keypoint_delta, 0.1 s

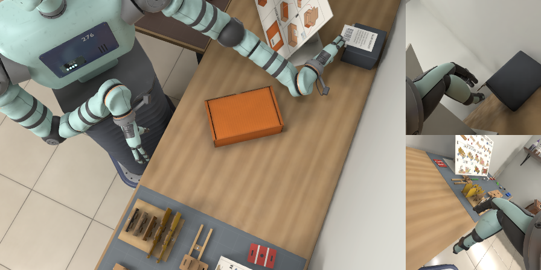R -280 1088 366, 24 97 0, 1 0 -100, 81, tips 13 -11 103, 18 87 105, 3 90 105. L 360 1133 717, 56 53 64, -35 85 -40, 26, tips 12 -20 105, 17 -58 105, 4 -58 105. Base. Camera 1212, -9 94 34, 100 9 0

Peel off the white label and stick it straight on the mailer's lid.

R500500500t500500500i500503499m501500500 L503500504502496502499504499t500497500i500502500m500502500 B500500500
